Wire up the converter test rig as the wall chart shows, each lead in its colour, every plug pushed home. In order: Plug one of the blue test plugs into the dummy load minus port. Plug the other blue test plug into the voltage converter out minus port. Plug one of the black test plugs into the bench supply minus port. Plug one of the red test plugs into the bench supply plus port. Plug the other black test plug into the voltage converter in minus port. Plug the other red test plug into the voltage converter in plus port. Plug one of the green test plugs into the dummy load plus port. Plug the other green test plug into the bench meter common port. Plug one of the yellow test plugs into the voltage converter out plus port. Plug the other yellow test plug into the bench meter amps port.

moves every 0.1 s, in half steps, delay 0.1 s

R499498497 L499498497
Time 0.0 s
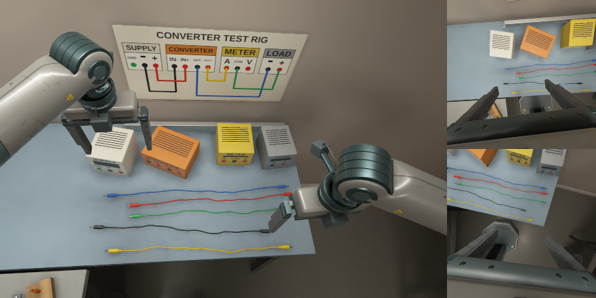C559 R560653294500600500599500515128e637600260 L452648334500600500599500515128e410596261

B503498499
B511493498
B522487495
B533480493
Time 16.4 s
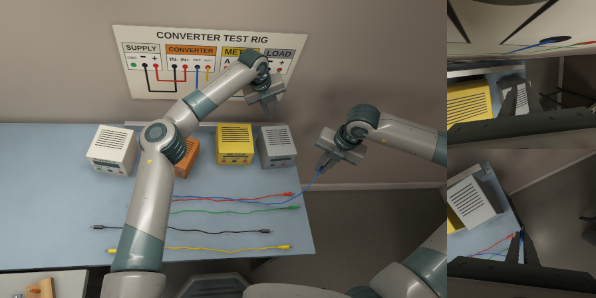C559 R599696352500600500589500455010e672620307 L566693404548588504586452516023e476652342

R404514494500454500500e431486564
R422520497502462501500e444496553
R442520499501470503500
R468512500
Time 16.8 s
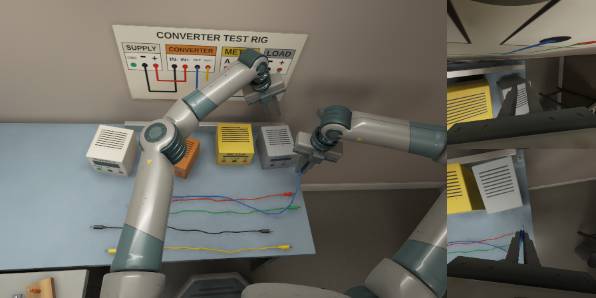C559 R583699352501600500598499479010e660617318 L566693404548588504586452516023e476652342

hold
R497500498500498500500
R497498498
hold
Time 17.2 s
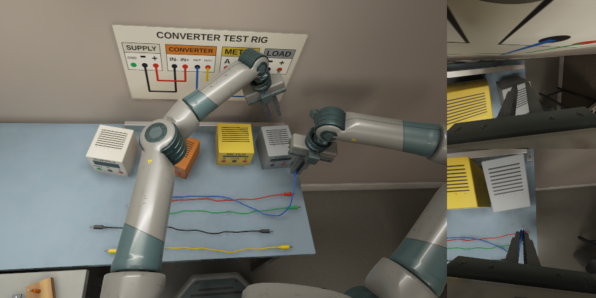C559 R581700352500600500599500485010e658618320 L567693404548588504587452516023e476652342

hold
hold
R492500497500494500500
R486502495500488500500
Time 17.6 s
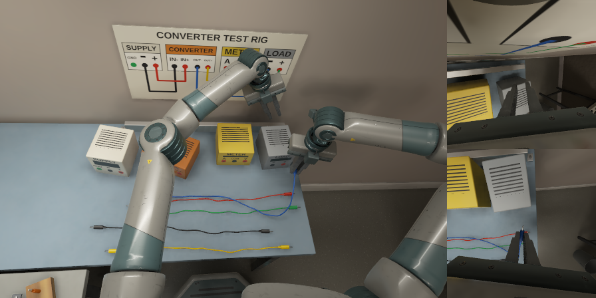C559 R581700352500600500599500485010e658617320 L566693404548588504586452516023e476652342

R479504495500480500500
R475506495500476500500
R470506494500474500500
R470508494500474500500 L498500499
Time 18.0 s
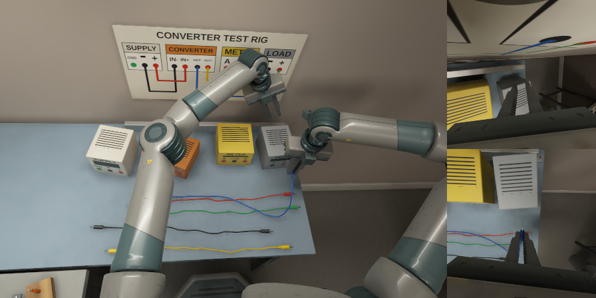C559 R577701352500600500600500496010e656618322 L566693404548588504586452516023e476652342

R470510494500474500500 L496516502
R471516497500474500500 L495538507
R478540504502480501500e476520525 L497574505
R484566513502488501500e479532527 L497600501
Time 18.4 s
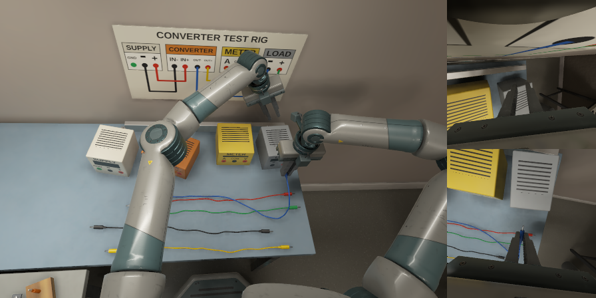C559 R573704351500600500599500512010e652619326 L566697405548588504586452516023e477654342

R491588520 L499618497501500498500e494566498
R494592523 L498614496e495566497
R496578519 L499590494
R496558512 L498562489
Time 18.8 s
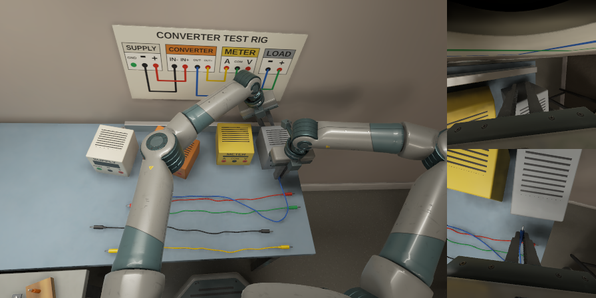C559 R571718355500600500599500515010e649625330 L566716406548588504586452516023e475664341

R498534506501500498500 L501532488
hold
hold
hold
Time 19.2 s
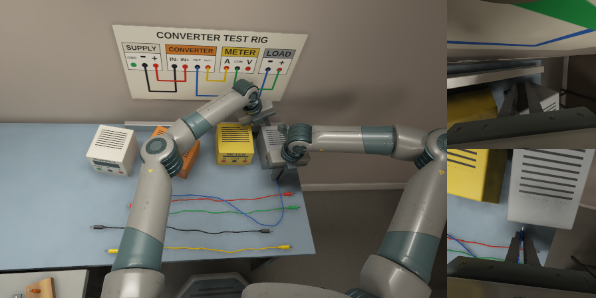C559 R571725356500600500599500515010e648630332 L566722405548587504586452516023e474670341

hold
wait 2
R494498508
R495498518
R493498524 L499498494
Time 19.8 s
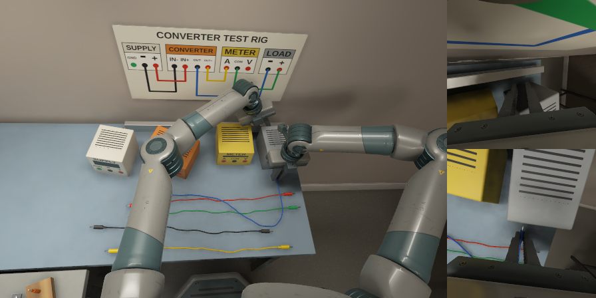C559 R571724357500600500599500515010e647630333 L566722405548588504586452516023e474670341

R495496525502500501500
R495496521
R495496521 L500498493
R495498521502500501500 L502498490497502501500
